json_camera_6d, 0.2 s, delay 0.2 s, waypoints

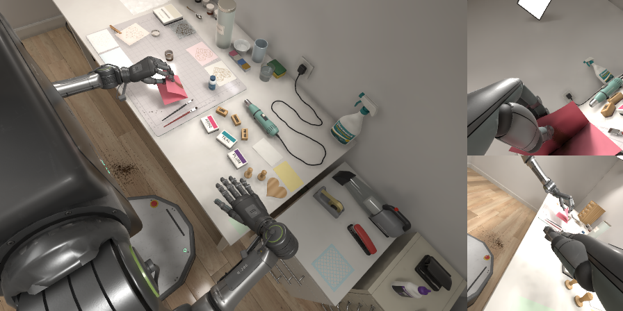R 10 204 882, -19 31 93, -50 -85 18, 35, tips 66 124 88, 31 171 116, 5 182 121, -21 172 116, -48 146 102. L -275 -328 1093, 65 6 75, -70 43 57, 0, tips 18 -49 146, 25 -65 148, 5 -64 148, -15 -61 145, -33 -64 130. Camera 1752, 12 -43 -90
{"right": {"position": [0.010, 0.204, 0.882], "rotation": [-0.845, 0.431, -0.318, -0.500, -0.846, 0.183], "gripper": 0.035, "thumb": [0.066, 0.124, 0.088], "index": [0.031, 0.171, 0.116], "middle": [0.005, 0.182, 0.121], "ring": [-0.021, 0.172, 0.116], "little": [-0.048, 0.146, 0.102]}, "left": {"position": [-0.275, -0.328, 1.093], "rotation": [0.291, 0.899, -0.327, -0.698, 0.434, 0.570], "gripper": 0.000, "thumb": [0.018, -0.049, 0.146], "index": [0.025, -0.065, 0.148], "middle": [0.005, -0.064, 0.148], "ring": [-0.015, -0.061, 0.145], "little": [-0.033, -0.064, 0.130]}}

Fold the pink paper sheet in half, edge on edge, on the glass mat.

{"right": {"position": [0.011, 0.205, 0.882], "rotation": [-0.845, 0.431, -0.316, -0.499, -0.848, 0.179], "gripper": 0.034, "thumb": [0.066, 0.124, 0.088], "index": [0.031, 0.171, 0.116], "middle": [0.006, 0.182, 0.121], "ring": [-0.021, 0.172, 0.117], "little": [-0.048, 0.146, 0.101]}, "left": {"position": [-0.278, -0.340, 1.144], "rotation": [0.371, 0.880, -0.297, -0.690, 0.475, 0.546], "gripper": 0.000, "thumb": [0.019, -0.052, 0.145], "index": [0.024, -0.063, 0.148], "middle": [0.004, -0.065, 0.148], "ring": [-0.015, -0.062, 0.145], "little": [-0.033, -0.064, 0.130]}}
